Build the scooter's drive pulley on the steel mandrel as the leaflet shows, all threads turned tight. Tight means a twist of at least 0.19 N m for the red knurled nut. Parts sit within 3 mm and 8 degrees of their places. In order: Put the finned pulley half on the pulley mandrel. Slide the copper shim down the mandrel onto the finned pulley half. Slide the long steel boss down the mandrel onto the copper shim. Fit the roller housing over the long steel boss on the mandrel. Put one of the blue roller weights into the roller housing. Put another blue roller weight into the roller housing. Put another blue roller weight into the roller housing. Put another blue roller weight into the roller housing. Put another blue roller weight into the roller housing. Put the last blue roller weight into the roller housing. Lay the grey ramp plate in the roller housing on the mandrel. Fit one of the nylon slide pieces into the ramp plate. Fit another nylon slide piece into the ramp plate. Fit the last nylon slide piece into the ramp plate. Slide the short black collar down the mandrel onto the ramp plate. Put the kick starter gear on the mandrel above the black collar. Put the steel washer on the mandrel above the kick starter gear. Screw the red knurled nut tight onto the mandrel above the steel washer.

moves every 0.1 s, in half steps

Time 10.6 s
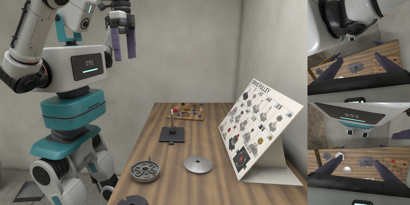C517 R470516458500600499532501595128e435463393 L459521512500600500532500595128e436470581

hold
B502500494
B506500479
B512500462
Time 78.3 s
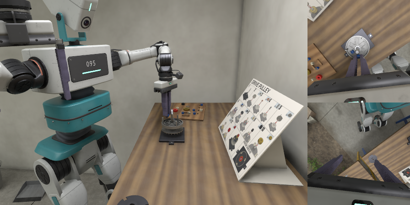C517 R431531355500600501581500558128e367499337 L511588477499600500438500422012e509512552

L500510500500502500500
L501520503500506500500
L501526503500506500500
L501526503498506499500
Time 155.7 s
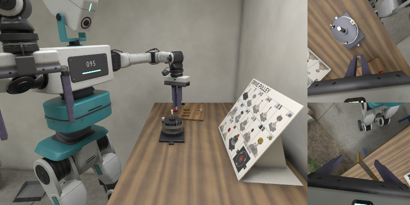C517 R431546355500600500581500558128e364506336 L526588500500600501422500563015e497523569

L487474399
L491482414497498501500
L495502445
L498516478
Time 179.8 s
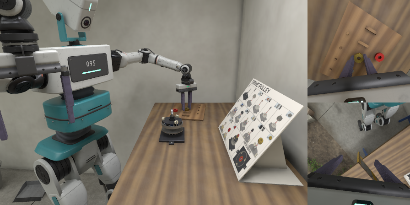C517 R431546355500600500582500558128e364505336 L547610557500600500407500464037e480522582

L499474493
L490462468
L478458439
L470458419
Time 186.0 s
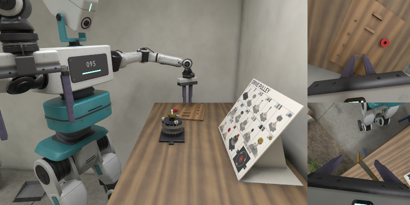C517 R431546355500600500582500558128e364506336 L551604571500600499407499464032e479521583

L506504514
hold
hold
hold
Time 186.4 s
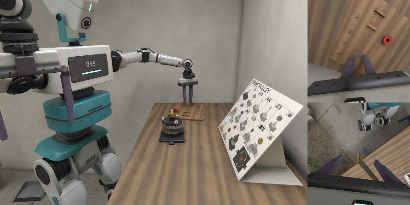C517 R431546355500600500582500558128e364506336 L552605574500600500407500464032e479521583

L500508500
L500516500
L501524498
L501526498
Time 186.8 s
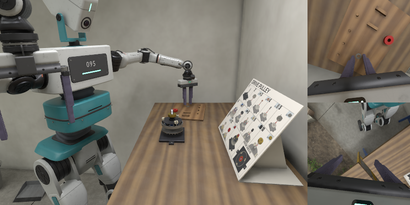C517 R431546355500600500582500558128e364506336 L552608574500600500407500464032e480522582

L500524500
L500518500
L500510500
L500506500500500500486
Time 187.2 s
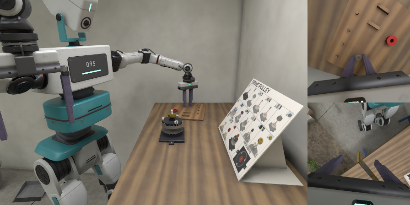C517 R431546355500600500581500558128e364506336 L552611574500600500407500464032e481523582

hold
hold
hold
hold
hold
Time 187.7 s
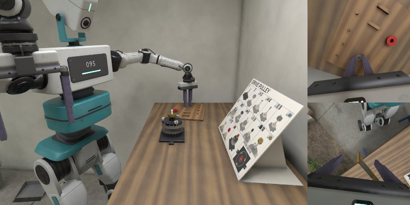C517 R431546355500600500581500558128e364506336 L552611574500600500407500464024e481523582

L500504500
L500494500
L498482495500500500490
L492468473
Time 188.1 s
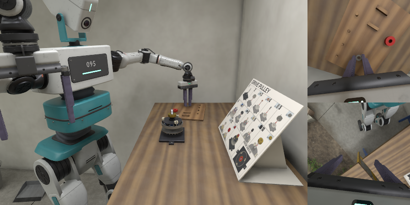C517 R431546355500600500582500558128e364506336 L552609573500600500407500464024e480522582

L482460448
L474462425
L468466409
L465468403
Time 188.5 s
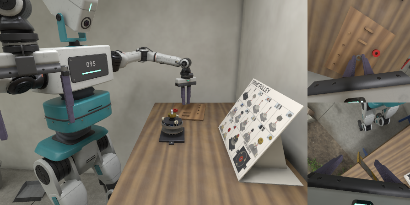C517 R431546355500600500582500558128e364506336 L546601555501600500407501464024e477520584

L466468401
L468470402
L467470404
L467468404
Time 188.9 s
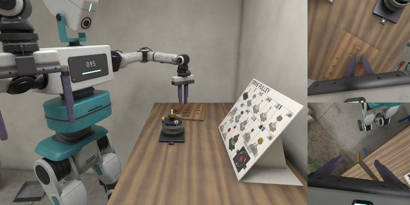C517 R431546355500600500582501558128e364506336 L538593534501600500407501464024e480521582

L468468402
L468468402e543512473
Re497496501 L465470403e547506466
L465470403e553504460
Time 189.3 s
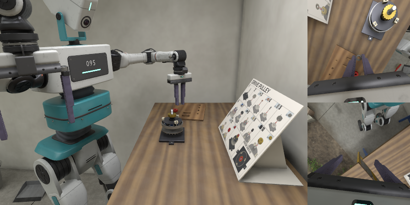C517 R431546355500600500582501558128e363505336 L531586512501600500407501464024e489524576

L467468404
L467468404
L468468402
L468468402
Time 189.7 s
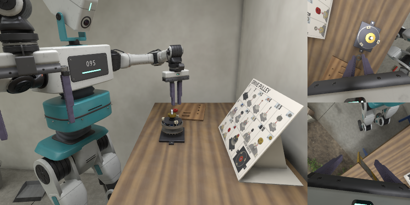C517 R431546355500600500582501558128e363505336 L524579490500600500407500464024e502525563

L466470405
L468476414e545492427
L474484428
L486500457
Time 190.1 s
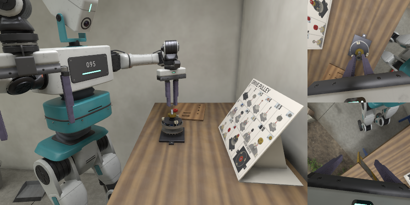C517 R431546355500600500581500558128e364506336 L517575473500600501407500464024e512524547

L495516484
L499516497
hold
hold
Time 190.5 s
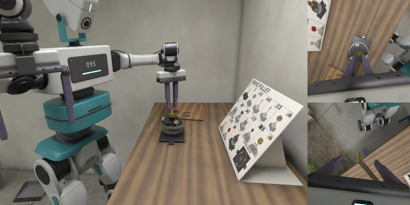C517 R431546355500600500581500558128e364506336 L517577472500600500407500464024e513525545

L500510500
L500520500
L500524500
L500526500
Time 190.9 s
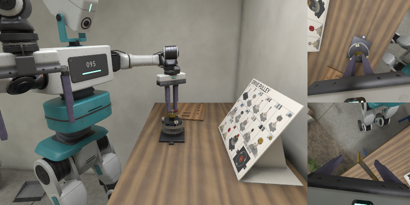C517 R431546355500600500582500558128e364506336 L517580472500600500407500464024e513527546

L500526500
L500520500500500500510
L500512500500500500508
L500504500
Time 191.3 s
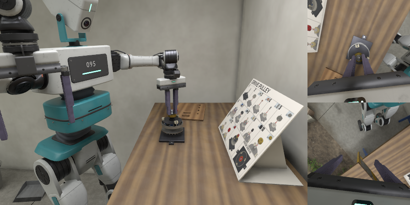C517 R431546355500600500582500558128e364506336 L517585472500600500407500464025e513528546

hold
hold
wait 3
L500488500
L501474503
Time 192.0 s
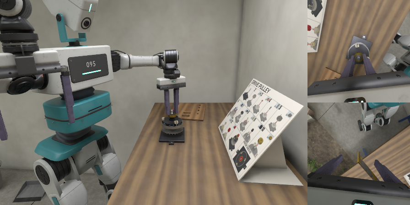C517 R431546355500600500582500558128e364506336 L517584472500600500407500464032e513528546

L502452510500498500500
L503442524500496500500
L509468557500492500500
L513504588502490501511
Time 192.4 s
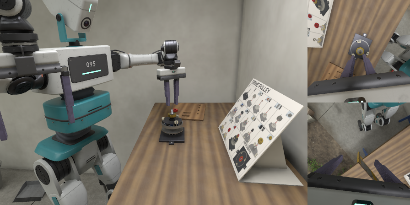C517 R431546355500600500582500558128e364506336 L518575478501600500408500461032e510525551

L513530600502488501500
L513540600500488500500
L513542597500488500500
L513542597500488500500
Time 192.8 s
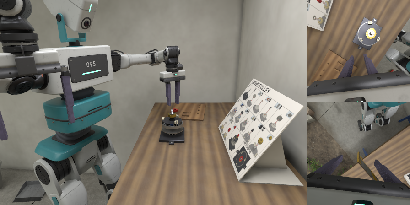C517 R431546355500600500582500558128e364506336 L521582500500600500412500452043e496525570

L514544598500488500500
L513544600502486501500
L513542600502486501500
L514542598500488500500
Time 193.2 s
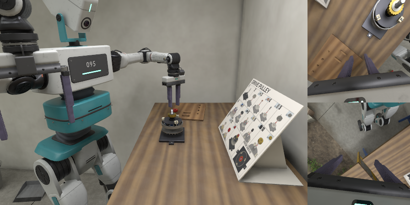C517 R431546355500600500582500558128e364506336 L524592522499600500417500444043e480522583

L514542598501488498500
L514542595501488498500
L512538585500490500500
L511532574500490500500
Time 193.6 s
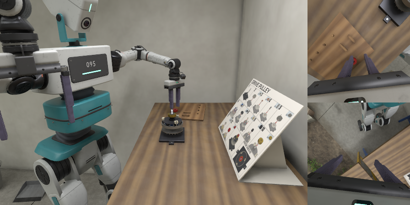C517 R431546355500600500582500558128e364506336 L527600541500600500422500438043e469517587

L508522554501492498500
L504512531
L502506513
hold
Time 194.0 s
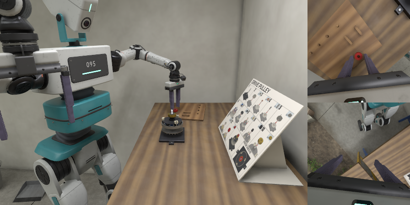C517 R431546355500600500582500558128e364506336 L528605551500600500425500434043e466516588

L500500500
hold
L500500500
L500510500
L500522500
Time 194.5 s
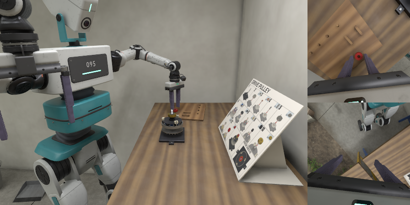C517 R431546355500600500582500558128e364506336 L528606551500600500425500434043e466516588

L501526498
L498522499500500500478
L500512500
L500504500
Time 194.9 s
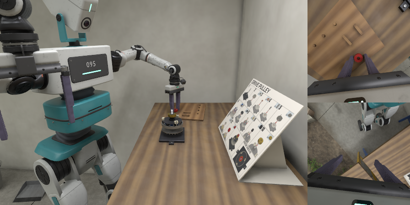C517 R431546355500600500581500558128e364506336 L528610551500600500425500434043e468516588

hold
hold
hold
L500498500
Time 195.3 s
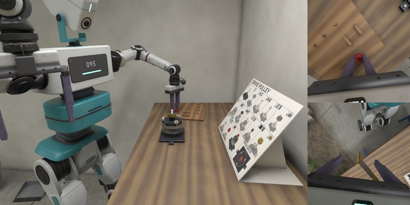C517 R431546355500600500582500558128e364506336 L528610551500600500425500434032e468516588

L501486498500498500500
L500472491500494500500e494504503
L495462466500476500500e505510498
L491456435500454500500
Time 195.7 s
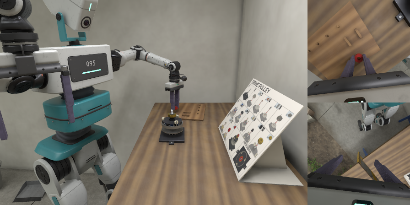C517 R431546355500600500582500558128e364505336 L528605548501600500431500428032e467517588

L486454409501438503500
L484456397499430502500
L486456393500424500500
L486456393500424500500
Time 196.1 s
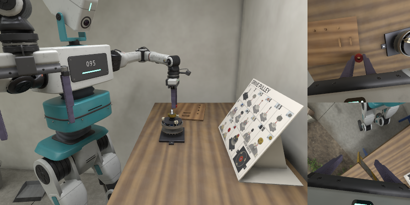C517 R431546355500600500582501558128e364505336 L524593523500600501482501402032e477520584

L484456392499424502500
L484456392497424501500
L486456393498424499500
L486456393500422500500e581510423
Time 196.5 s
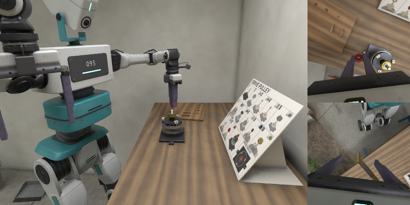C517 R431546355500600499581501558128e364505336 L521583499500600500539500408032e494525572

L486456393500422500500e578498416
L485458395500424500500
L486460402499430502500
L488468415497440501500
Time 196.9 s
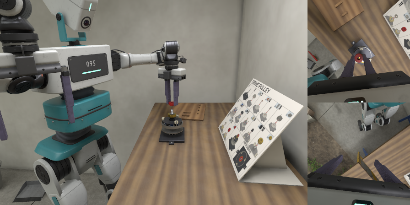C517 R431546355500600500582500558128e364505336 L518575479500600501578501437032e510524552

L492494446498460499500
L497514476500482500500
L499516493
hold
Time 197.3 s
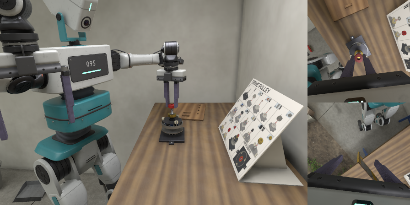C517 R431546355500600500581500558128e364505336 L517576472500600501588501452032e513525545

L499500502498500499500
hold
hold
L500510500
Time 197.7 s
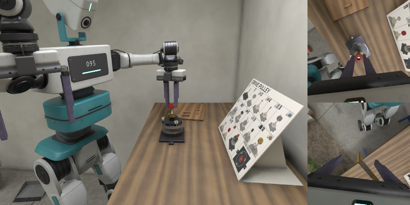C517 R431546355500600500582500558128e364505336 L517576472500600500588500452032e513525545

L502520501
L502524501
L500522500
L498516499
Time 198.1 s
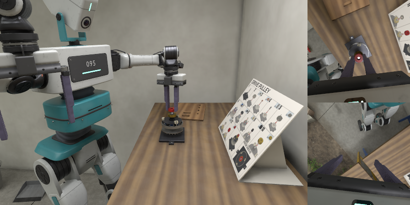C517 R431546355500600500582500558128e364505336 L517580472500600500588500452032e513527546

L500512500
hold
hold
L498502499500524500500
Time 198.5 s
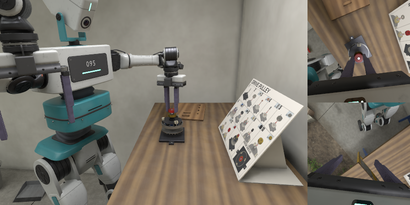C517 R431546355500600500582500558128e364505336 L517582472500600500587500450032e513527546

L498502499500552500500
L498502499499580502500
L498502499500604500500
L498502499500614500500
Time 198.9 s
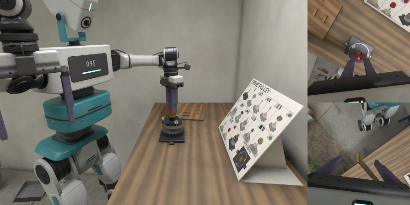C517 R431546355500600500582500558128e364505336 L517582472501600500538500408032e513528546

L498502499499616502500
L498502499500616500500e500494500
L498502499500614500500
L498502499501614503500
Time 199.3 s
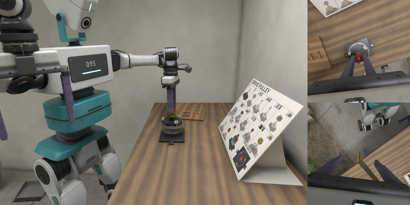C517 R431546355500600500582500558128e364505336 L517582472500600500454500411032e513527546

L498502499502614501500
L498502499500614500500
L498502499500614500500
L498502499500614500500
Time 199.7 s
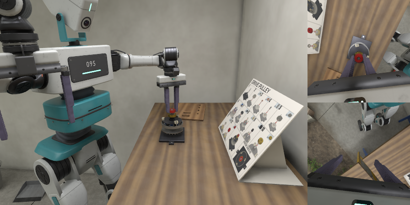C517 R431546355500600500582500558128e364505336 L517582472500600500402500478032e513528546

L498502499500614500500e500494500
L498502499500616500500
L498502499500616500500
L498502499500614500500
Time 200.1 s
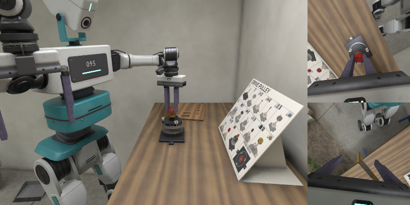C517 R431546355500600500582500558128e364505336 L517582472500600500421500561032e513527546

L498502499500614500500
L498502499500614500500
L498502499500614500500
L498502499500614500500e500496500
